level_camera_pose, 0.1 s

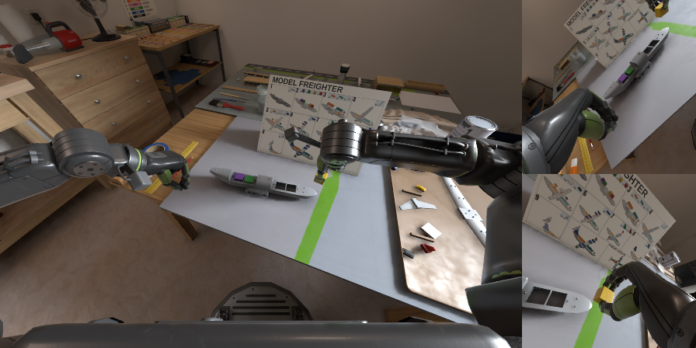R 185 401 346, 1 100 -1, 50 0 87, 23, tips 15 28 124, 24 66 125, 6 66 125, -10 42 56, -22 41 51. L -222 392 296, 1 100 0, -54 1 -84, 0, tips 15 -41 124, 24 -49 125, 6 -50 125, -10 -41 61, -21 -40 55. Base. Head 0 49. Camera 534, 0 76 65, 100 0 0
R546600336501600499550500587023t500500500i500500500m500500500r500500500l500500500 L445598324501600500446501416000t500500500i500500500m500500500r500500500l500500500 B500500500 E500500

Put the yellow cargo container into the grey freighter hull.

R530600339501600499535500594008t501514496i499493498m500492497l501499501 Lt500496499i499502499m500502499l500501500
